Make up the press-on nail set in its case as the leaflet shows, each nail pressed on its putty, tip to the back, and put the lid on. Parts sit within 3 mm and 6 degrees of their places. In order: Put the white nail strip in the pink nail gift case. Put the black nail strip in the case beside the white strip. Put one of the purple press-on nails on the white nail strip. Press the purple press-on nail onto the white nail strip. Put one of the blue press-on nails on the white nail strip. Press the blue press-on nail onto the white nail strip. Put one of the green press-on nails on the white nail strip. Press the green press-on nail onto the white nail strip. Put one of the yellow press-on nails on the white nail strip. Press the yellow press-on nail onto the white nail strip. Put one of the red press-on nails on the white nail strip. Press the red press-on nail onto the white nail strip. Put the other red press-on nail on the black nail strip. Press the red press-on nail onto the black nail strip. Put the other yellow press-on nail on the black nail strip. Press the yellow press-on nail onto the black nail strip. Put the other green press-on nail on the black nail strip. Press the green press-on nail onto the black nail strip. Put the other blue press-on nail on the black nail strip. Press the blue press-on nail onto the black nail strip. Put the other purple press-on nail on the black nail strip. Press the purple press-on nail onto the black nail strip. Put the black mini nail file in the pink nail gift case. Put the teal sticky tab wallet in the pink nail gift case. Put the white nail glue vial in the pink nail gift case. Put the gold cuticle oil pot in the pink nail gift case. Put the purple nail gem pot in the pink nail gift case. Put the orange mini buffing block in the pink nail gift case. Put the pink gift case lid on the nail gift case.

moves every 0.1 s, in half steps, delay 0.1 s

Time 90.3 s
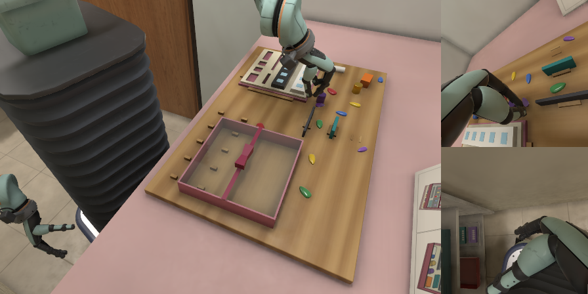C548 R398679326588547499457580458081t513490603i518589604m503590605e342575357 L555602383500600500402500480000t512468604i514454605m506463563e516552452

L508510506502480500500
L503504503500490500500
hold
hold
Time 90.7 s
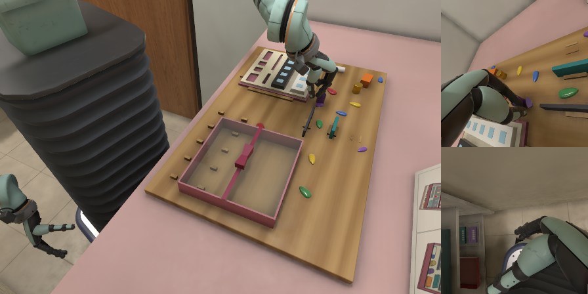C548 R398679326588547499457580458081t513490603i518589604m503590605e342575357 L557604384499600500404499470000t512468604i514454605m506463563e515554450

L504498501501506498500t500504500i499496500
L510498500501512498500t500510500i499491500
L514496499500514500500t500514500i499487500
L514496499500512500500
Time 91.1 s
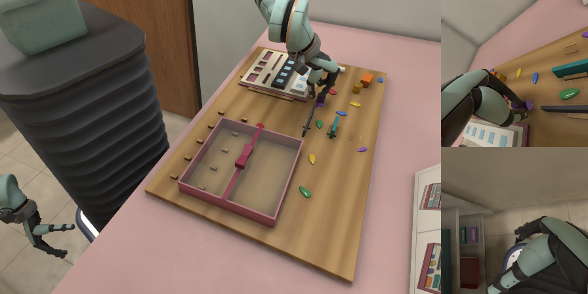C548 R398679326588547499457580458081t513490603i518589604m503590605e342575357 L559604384500600501402500478012t512478604i513444605m506463563e516552451

L512498499500512500500
L510500500500512500500
L506508501e505490505
L502514501500504498500
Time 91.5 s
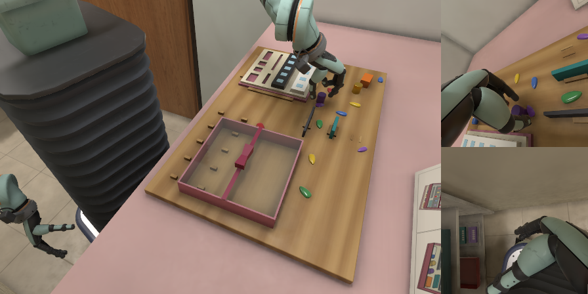C548 R398679326588547499457580458081t513490603i518589604m503590605e342575357 L561605384500600501401501485018t512482604i513440605m506463563e518550451

L500516500
L500516500500500500500
L500512500
L498508500
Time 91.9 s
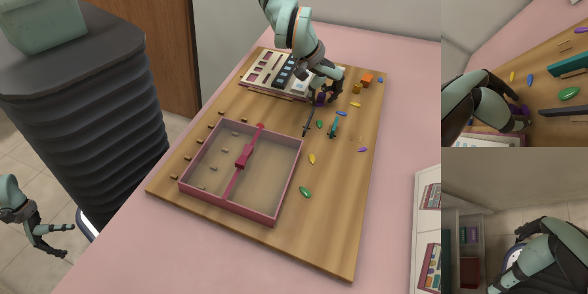C548 R398679326588547499457580458081t513490603i518589604m503590605e342575357 L561609384500600501401501485018t512482604i513440605m506463563e517551451

L498504500
hold
hold
Lt500495500i500504500
hold
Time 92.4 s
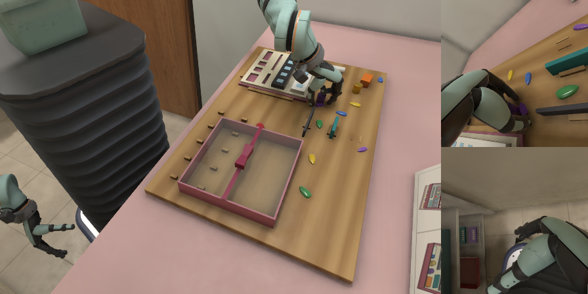C548 R398679326588547499457580458081t513490603i518589604m503590605e342575357 L561610384501600501401501485017t512482604i513441605m506463563e517552451

Li500504500
Lt500496500i500504500
Lt500496500i500504500
Lt500496500i500504500
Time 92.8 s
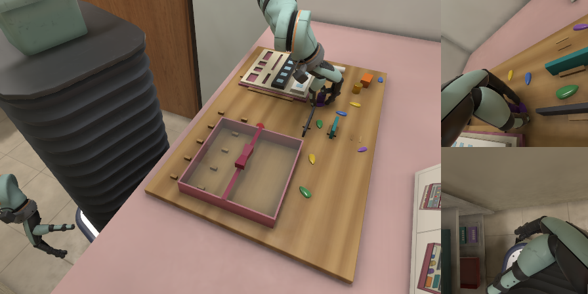C548 R398679326588547499457580458081t513490603i518589604m503590605e342575357 L561610384500600501401501485010t512477604i513446605m506463563e517552451

Lt500496500i500504500
Lt500498500i500501500
Lt501498499i501502499m500500498
Lt501496499i501504499
